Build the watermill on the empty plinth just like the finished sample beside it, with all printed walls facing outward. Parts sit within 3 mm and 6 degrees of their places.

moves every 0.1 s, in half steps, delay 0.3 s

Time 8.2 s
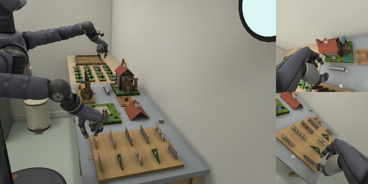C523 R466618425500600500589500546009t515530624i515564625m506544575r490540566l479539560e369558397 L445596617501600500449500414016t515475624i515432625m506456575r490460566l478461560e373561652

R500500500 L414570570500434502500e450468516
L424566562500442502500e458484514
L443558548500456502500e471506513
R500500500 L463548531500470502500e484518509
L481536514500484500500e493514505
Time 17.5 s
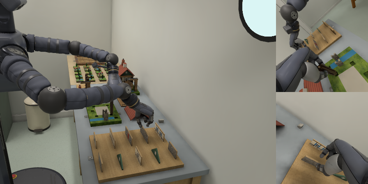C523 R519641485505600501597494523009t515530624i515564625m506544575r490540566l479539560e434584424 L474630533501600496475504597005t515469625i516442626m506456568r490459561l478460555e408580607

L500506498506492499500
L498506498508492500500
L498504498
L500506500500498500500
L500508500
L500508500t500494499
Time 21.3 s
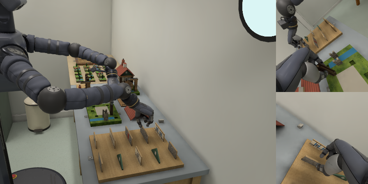C523 R519641485505600501597494523009t515530624i515564625m506544575r490540566l479539560e434584424 L474637533503600495470505595005t515469625i516442626m506456567r490459561l478460555e407584608

hold
Lt500497499i500502499
L500498500t500501500i500501500
L498496500t500502500i500498500e499492504
L498494500t500503500i500497500e499492504
L500484502t500504500i499496500e502488502
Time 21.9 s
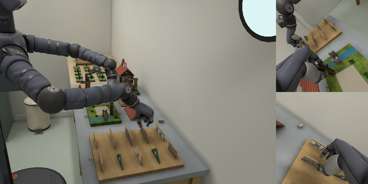C523 R519641485505600501597494523009t515530624i515564625m506544575r490540566l479539560e434584424 L474638533503600495470505595006t515469625i516442626m506456567r490459561l478460555e407584608

L500472500t500507500i499490500m500500501r500500501l500500501
L500462500t500504500m500500502r500500502l500500502
L498456500t500501500m500500502
L500452500i500498500m500500502r500500502l500500502
L497452504500498500500m500500502r500500502
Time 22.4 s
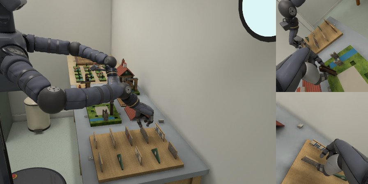C523 R519641485505600501597494523009t515530624i515564625m506544575r490540566l479539560e434584424 L474632533503600495471505595017t515476625i515433626m506456569r490459562l478460556e407581609

L486458518500488500500m500500502
L476466538500476500500m500500502r500500502l500500501e478460561
L460472567500462500500m500500502e460446588
L446476587502452502500m500500502
L435482599502444502500m500500502r500501501l501501501
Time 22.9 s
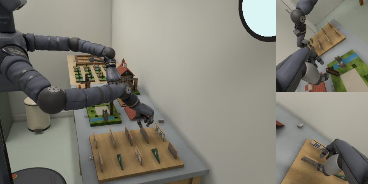C523 R519641484505600501597494523009t515530624i515564625m506544575r490540566l479539560e434585424 L472620537504600496462505592017t515475625i515431626m507456572r490459564l478460558e405572616

L430490604500438502500
L428494606499436504500
L430498606501436504500
L432502607501436504500e414484564
L432506607501436504500e416492554
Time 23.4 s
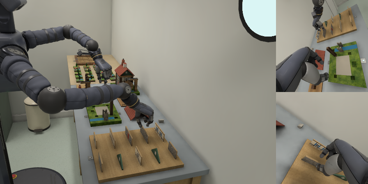C523 R519641485505600501597494523009t515530624i515564625m506544575r490540566l479539560e434585424 L454616564504600498420504559017t515475625i515431626m507456574r490460566l479461559e384558643

L431510609501434504500e414506550
L432514607499436504500e416512540
L437520600499442504500e422514533
L445524589501448504500e436514522
L458528567501460504500
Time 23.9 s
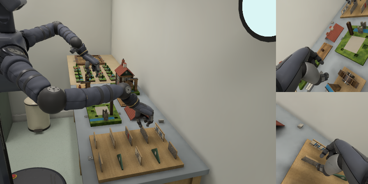C523 R519641485505600501597494523009t515530624i515564625m506544575r490540566l479539560e434585424 L435618594503600499400503502017t515475625i515431626m507456574r490460566l479461559e360558658

L473532543501472504500
L487528522502486502500
L496522507
L500512502
hold
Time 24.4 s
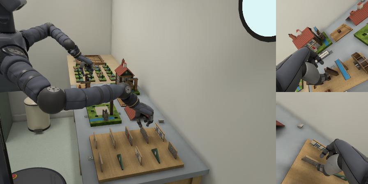C523 R519640485505600501597494523009t515530624i515564625m506544575r490540566l479539560e434585424 L425625610501600500405501470017t515475625i515431626m507456574r490460566l479461559e347562663

hold
L500500498
L502504500t500495500i500506500
L505516503500500502500t500494500
L507530504500502502500i500507500
L505530503t500495500i501507500
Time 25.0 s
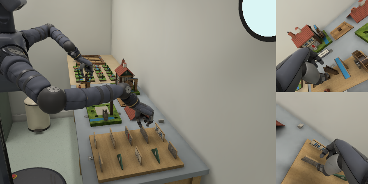C523 R519641485505600501597494523009t515530624i515564625m506544575r490540566l479539560e434585424 L425627610501600500405501470015t515474625i515432626m507456574r490460566l479461559e348563663

L500524502t500495500i501507500
L498512500t500495500i501507500
L498504500t500497499i501504499
Lt500495498i501506497m500500498r500499498l500500499
L500500500m500500497r500500497l500500497
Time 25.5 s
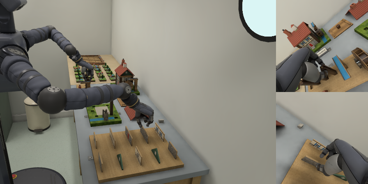C523 R519641485505600501597494523009t515530624i515564625m506544575r490540566l479539560e434585424 L426633610500600500404500471005t515468625i516440627m507456574r490460566l479461559e349566663

L500492500i500505498m500500497
L500482500m500500497r500500497
L500474500m500500497l500499498
L502470498500502502500
L518468493500512500500e507478495
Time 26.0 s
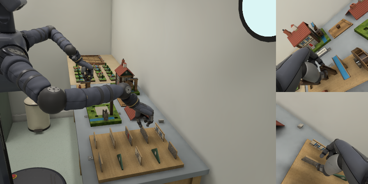C523 R519641485505600501597494523009t515530624i515564625m506544575r490540566l479539560e434585424 L426631610500600500404500471004t515468624i516441626m507456571r491460563l479461557e349565663

L538472483500526500500r499499499
L561476470500544500500
L576480456500558500500
L580482445500568500500
L581484435498574498500e574484466
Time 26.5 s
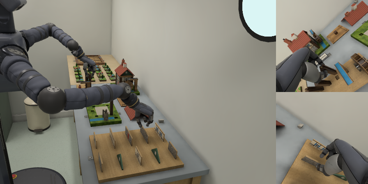C523 R519640485506600501597494523009t515530624i515564625m506544575r490540566l479539560e434585424 L434624607499600500400499490004t515468624i516441626m507456569r490459561l478460555e353561661

L574488425498576498500e579494461
L566492417500576498500
L557498409500576498500
L548502406498574498500
L535508407498570500500
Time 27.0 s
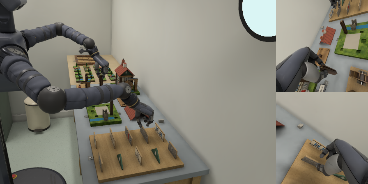C523 R519640485506600501597494523009t515530624i515564625m506544575r490540566l479539560e434584424 L454620588499600501417499556004t515468624i516441626m507456569r490459561l478460555e374559651

L523514415500562500500
L513520433500546498500
L507524455498530498500e530520463
L502524478498514498500
L499520496500504498500
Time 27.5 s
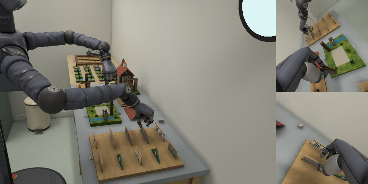C523 R519641484505600501597494523009t515530624i515564625m506544575r490540566l479539560e434584424 L464623564500600501463499593004t515468624i516441626m507456569r490459561l478460555e394570634

hold
L500504502
hold
L500500500
R500502500t500505500i500496500
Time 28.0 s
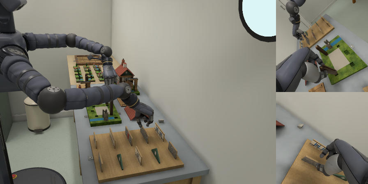C523 R519640485505600501597494523009t515530624i515564625m506544575r490540566l479539560e434585424 L464627562501600500470500595004t515468624i516441626m507456569r490459561l478460555e396573632

R500516502502500500500 L502504502502500500500
R500530502504500501500t500505500i501495500 L504508503
R500532500t500505500i501495500 L504510501
R500524500t500505500i501495500 L502508500
R500512502t500505500i501495500 L500508500
Rt500505500i500495500 L498508500
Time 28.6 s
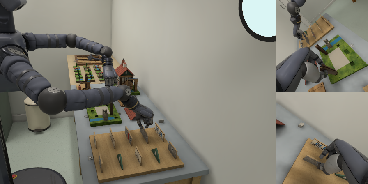C523 R519645485505600503597495523002t515535624i516559625m506544575r490540566l479539560e434586424 L465628562500600501470499595004t515468624i516441626m507456569r490459561l478460555e396573631

Rt500502499i500498499 L498512500
Rt500504498i500495498m500500498r500500498l500500498 L500514500
Ri501496498m500500497r500500497 L500512500t502495499
Rt501507498i501494498m500500497l500500497 L500510500
Ri501494499m500500497r500500497
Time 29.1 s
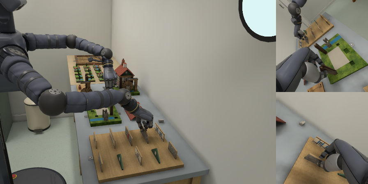C523 R519647485505600503597494523000t515538625i516555626m506544575r490540566l479539559e434587424 L465631562500600501470499595004t515468624i516441626m507456569r490459561l478460555e396575631

hold
Rm500500497r500501498l500501498
hold
Lt500497499i501503499
R498492500 Lt500499500i500501500
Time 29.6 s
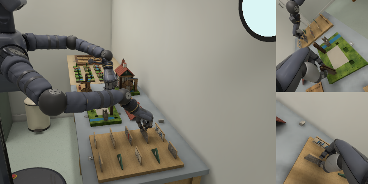C523 R519647485505600503597494523000t515539624i516555626m506544570r490540562l479539556e434587424 L465633562500600501470499595004t516468624i516441626m507456569r490459561l478460555e396576631

R498484500 L500498500t500501500i500499500
R500476500 L500496500t500502500i499498500
R500472502500498500500 L498494500t500503500i499497500
R492468511500486500500 L498482502t500504500i499496500
R484466519500472500500 L500468502t500506500i500492500m500500502r500500502l500500502
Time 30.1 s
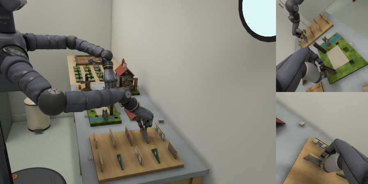C523 R519644485505600503597494523000t515539624i516555626m506544568r490541561l478540555e433586424 L465633562500600501470499595006t516469625i516440626m507456569r490459561l478460555e396576631

R476464530500454500500 L500458500m500501503r500501503l501501503
R467462540500438500500 L498454502502496500500t499502500m500501504
R462460547500430500500e500494500 L486458518500486500500m499500502r500501503l501501503e483464523
R459458551500424500500e509490508 L474464538500474500500m499500502r500500502
R456458554500420500500 L457472561500456500500m500499502r500500502
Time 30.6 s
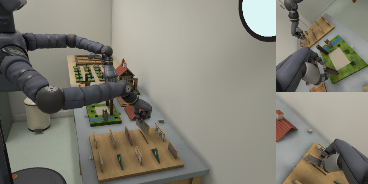C523 R514635491504600504584494554000t515539624i516555626m506544568r490541561l478540555e433583422 L465624562500600502468499595016t516475625i515432626m507457572r490460564l479461558e396571632

R458456555500420500500 L443482580500442500500
R458458555500420500500 L432488592498432500500e399452578
R459460553500422500500 L428492596498426502500e390456570
R459462551500422500500 L426496595498426502500e390470557
R459464551500420500500 L427502598498426500500
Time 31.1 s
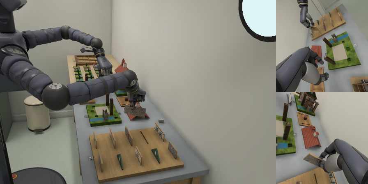C523 R502623506501600506526494596000t515539624i516555626m506544568r490541561l478540555e438582429 L452617580500600502430499572017t515475625i515431626m507456574r490460566l479461560e377559649

R459468553500420500500 L429508600500424500500
R458470555500422500500 L429514598500424502500
R459472553500422500500e536484585 L435518591500430502500
R459478551500422500500e533482590 L443522580502438502500
R461484551500422500500e528482595 L455526560502454502500
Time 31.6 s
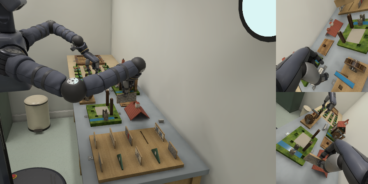C523 R490614520497600505452494588000t515539624i516555626m506544568r490541561l478540555e449582448 L432618607501600500400501508017t515475625i515431626m507456574r490460566l479461560e347558662

R459490553498422500500e520478594 L469530541502468502500
R459496553498422500500e515458589 L487528522502484500500
R459504553500424500500e510448584 L496522507
R462508547500430500500e502452580 L498512500500500502500e502504500
R467514540500438500500t501505499i501493498e498464573 L500502500e507496497
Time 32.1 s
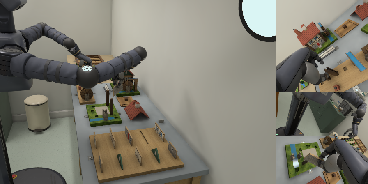C523 R479610535495600501405495531000t515539624i516555626m506544568r490541561l478540555e456575473 L421625621501600500405501470017t515475625i515431626m507456574r490460566l479461560e335563664

R476518530500452500500e495480554
R483520521500468500500e496488540 L500500498
R492522511500484500500e498494522
R498518502e499498504
R500510498
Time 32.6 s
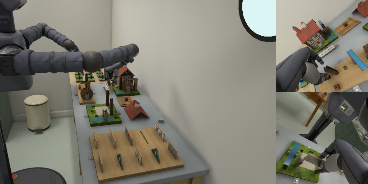C523 R471614545495600498402494480000t515538625i516554626m506544568r490541561l478540555e455566490 L421627621500600500405500470017t515475625i515431626m507456574r490460566l479461560e335563664

hold
hold
hold
hold
R500500502501500506500 L504516503t500495500i500505500
R498502502502502511500 L505530503t500494500i500506500
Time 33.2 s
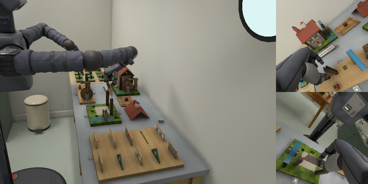C523 R471617545495600498403495478000t515538625i516554626m506544568r490541561l478540555e455566491 L421627621500600500405500470017t515475625i515431626m507456574r490460566l479461560e335563664

R500506502 L505530503t500494500i500506500
R500508500 L502524502t500495500i500507500
R500510500 L498512500t500495500i500507500
R498508498 Lt500495500i501507500
R498506498 L500500500t500497499i501504499
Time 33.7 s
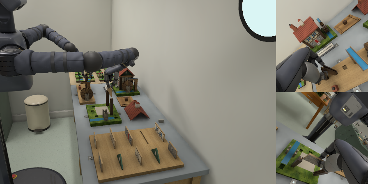C523 R470618546490600499403490479000t515538625i516554626m506544568r490541561l478540555e455568492 L422633622500600500404500470007t515469625i516438626m507456574r490460566l479461560e337565664

R500508500 Lt500495498i501506498m500500498r500500498l500500498
R502508500 Lm500500497r500500497
R500506500 Li500505498l500500497
R500504500 Lt501495499m500500497r500500497
hold
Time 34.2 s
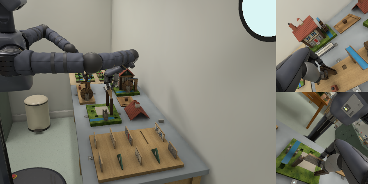C523 R470620545490600499403490479000t515538625i516554626m506544568r490541561l478540555e455569492 L422633622500600500405500470004t515468625i516441626m507456573r490460564l479461558e337565664

Li501504499m500500497r500499498l500499498
hold
hold
R498510498
R498522498
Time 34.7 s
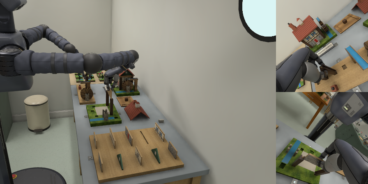C523 R470621545490600499403490479000t515538625i516554626m506544568r490541561l478540555e455570492 L422633622500600500405500470004t515468625i516441626m507456569r490459561l478460555e337565664

R500536498
R500546500e499518504
R500554500e497520504
R500556500e497526505
R500552500e496526507
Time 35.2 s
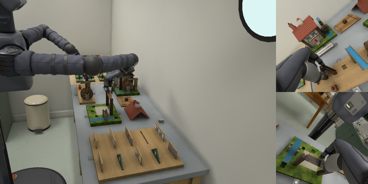C523 R470628545490600499403490479000t515538625i516554626m506544568r490541561l478540555e455573492 L422633622500600500404500470004t515467625i516440626m507456568r490459561l478460555e337565664

R500546500e496522507
R498536500
R500524500
R500516500
R500510500
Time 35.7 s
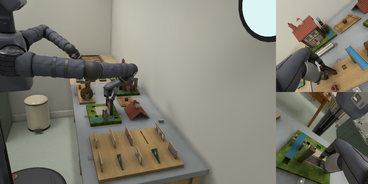C523 R470642545490599499403490478000t515538625i516554626m506544568r490541561l478540555e454580494 L422633622500600500405500470004t515467625i516440626m507456568r490459561l478460555e337565664

hold
R500502500
hold
hold
R498498500t501505499i501496499 L500490500
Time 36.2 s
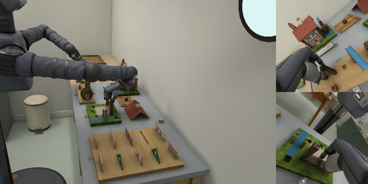C523 R470644545490600499403490479000t515538625i516554626m506544568r490541561l478540555e454581495 L422633622500600500405500470004t515467625i516440626m507456568r490459561l478460555e337565664

Rt500502500i500499500 L500480500
R500496500t500499500i500501500 L500468500
R500494498t500497500i500502500 L501460496
R500482500t500496499i500503499 L513452484
R500466500t500496499i499508500 L529448467e545464491
R500448498t500493499i498512499m500500503r500500502l500500502 L548448444
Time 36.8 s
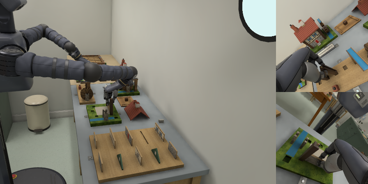C523 R470644545490600499403490479000t515537625i516554626m506544568r490541561l478540555e454581494 L422628622500600500404500470004t515467625i516440626m507456568r490459561l478460555e336563664

R501432494500502500500t500495500i499508499m500500502r500499503l500499503 L562452425
R502424482500512500500m500500502e508460463 L564460407
R501426465502528500500m500500502r500500502l501499503e510456431 L558470395
R500436441502546500500r500500502 L549480388
R500448420502560498500m500500502 L538492383e606478428
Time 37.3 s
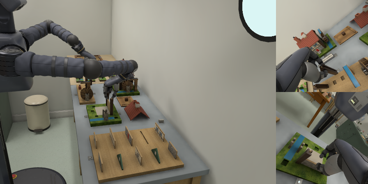C523 R470630545490600499402491480009t515530624i515564625m506544571r490540563l478540557e455573489 L434614608500600500405500470004t515467625i516440626m507456568r490459561l478460555e358553658

R500464408502570498500m500500502 L525506378e600488420
R499474402504576501500 L514516378e593496415
R499484402504580499500 L504534389e582510419
R499492404502580498500 L497546404e568520424
R499502404502578498500 L492552429
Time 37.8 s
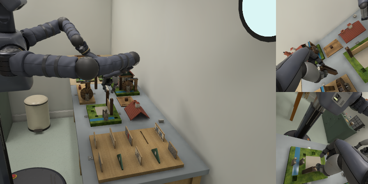C523 R471616525493600506406492532010t515529625i515565625m506544573r490540566l479539559e451567451 L445612576500600500405500470004t515467625i516440626m507456568r490459561l478460555e387549638

R499508404500578498500 L493550454
R499514404500578498500 L496538479
R499518406501578496500 L497524495
R497522405499578496500 L498512500
R499526406498578498500
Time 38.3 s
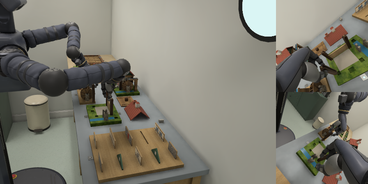C523 R471616499502599510454492588010t515529625i515565625m506544574r490540566l479539559e427569416 L444625555500600500405500470004t515467625i516440626m507456568r490459561l478460555e400555624

R501530404498578498500
R501532404498578498500e393506464
R501532406498578498500e402506472 Le500502502
R500532408496578497500e414502483 L500498502
R500532408496578497500
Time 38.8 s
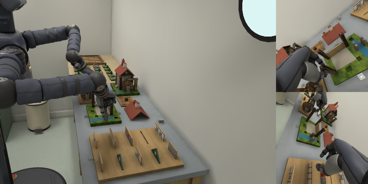C523 R472623472511599504527493596010t515529625i515565625m506544574r490540566l479539559e396571399 L444627555500600500405500470004t515467625i516440626m507456568r490459561l478460555e400557623

R500534408496578499500
R501534414496572499500
R503532425496564499500e476504497
R504530442498548500500e488512500 Le501496496
R502526460498532500500
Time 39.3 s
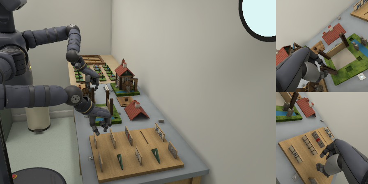C523 R472632446511599493585494553010t515529625i515565625m506544574r490540566l479539559e378570396 L444627555500600500404500470004t515467625i516440626m507456568r490459561l478460555e400557624

R502524480498518500500
R501520496 Lt502495499
R500510502
hold
hold
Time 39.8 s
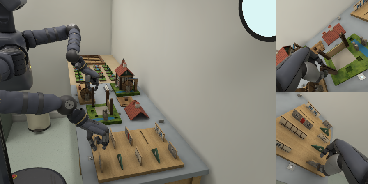C523 R472640434509599489597494522010t515529625i515565625m506544574r490540566l479539559e377572396 L444627555500600500404500470004t515467625i516440626m507456568r490459561l478460555e400556623

R500500500
R500502500t500505500i500497501
R500514500t500506500 L504504503502504500500
R500526500500498502500i500495500 L505506505504508501500
R500528498t500505500i500493500 L503506505
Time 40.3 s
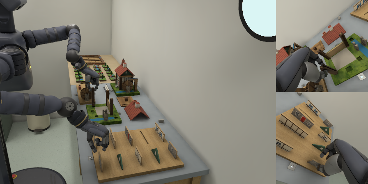C523 R472641434509599488597494522010t515529625i515565625m506544574r490540566l479539559e377572396 L444627555500600500404500470004t517467625i516440626m507456568r490459561l478460555e400556623

R500524500t500505500i501493500 L502504502500502500500
Rt500505500i501494500 L500506500t499496498
R498502500t500505500i501493499 L498508500
Rt500502499i500496499 L498508500
Rt501505498i501494498m500500499r500500499l500500499 L500508500
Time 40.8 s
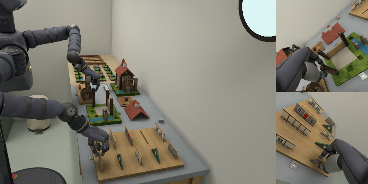C523 R472647434508599488597495523000t515537625i516557626m506544574r490540566l479539559e380572396 L445629556500600501403500474004t517467625i516440626m507456568r490459561l478460555e400557624

Rm500500497r500500497l500500498 L500512500
Rt501507498i501493498l500500497 L500516500
Rm500500497r500500497 L500514500
L500512500
Rm500500498r500501498l500501499
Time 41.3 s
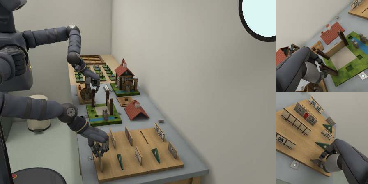C523 R472647434508599488597495523000t515538625i516554626m506544572r490540564l479539558e379572396 L445631556500600501403500474004t515467624i516440626m507456568r490459561l478460555e400559624

hold
hold
hold
hold
R502500502
hold
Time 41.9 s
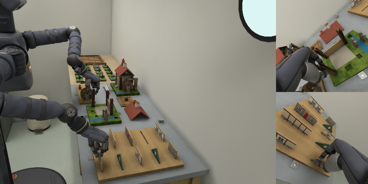C523 R472647434508599488597495523000t515538625i516554626m506544569r490541561l478540556e379572396 L445633556500600501403500474004t515467624i516440626m507456568r490459561l478460555e401560624

hold
Lt501496499
hold
hold
L500496502
L500490502
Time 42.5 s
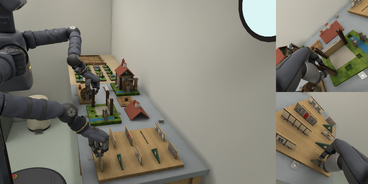C523 R472647434508599488597495523000t515538625i516554626m506544569r490541561l478540556e380572396 L445633556500600501403500474004t515467624i516440626m507456568r490459561l478460555e401560624

L500486500
L500488500e498486498
L500492500
hold
hold
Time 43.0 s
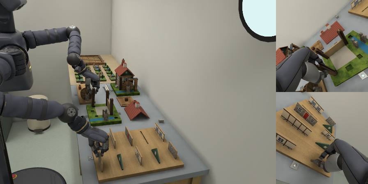C523 R472647434508599488597495523000t515538625i516554626m506544569r490541561l478540556e380572396 L445631556500600501403500474004t516467624i516440626m507456568r490459561l478460555e400558624

hold
hold
L498504500502496492500
L498506498503492486500
L498506498502494490500
L498506500
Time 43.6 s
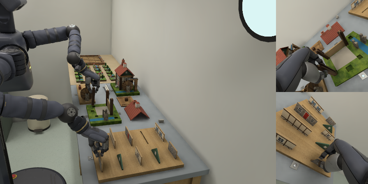C523 R472647434508599488597495523000t515538625i516554626m506544569r490541561l478540556e380572396 L445631556502600502404503473004t516467624i516440626m507456568r490459561l478460555e400558623

L498508500
L500508502
L502508502
L500510500
L500512500
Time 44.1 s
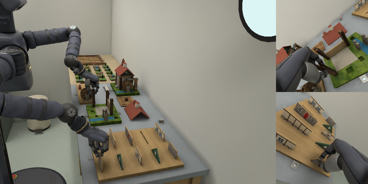C523 R472647434508599488597495523000t515538625i516554626m506544569r490541561l478540556e380572396 L445633556506600503405507470004t516467624i516440626m507456568r490459561l478460555e401559622

L500514500
L500512500
L498510500
hold
hold
